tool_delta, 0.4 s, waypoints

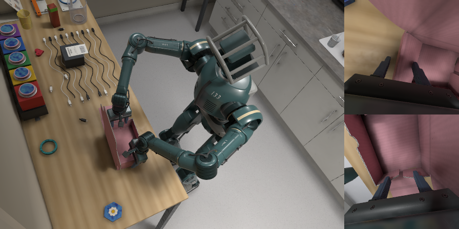R -51 1335 775, 0 100 1, -92 0 -39, 61. L 28 1356 585, -27 96 -6, -38 -5 92, 58. Base. Camera 1415, 14 83 53, 99 -17 0

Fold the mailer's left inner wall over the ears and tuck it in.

R498500515502500500503 L517498522506518502499 B500500500
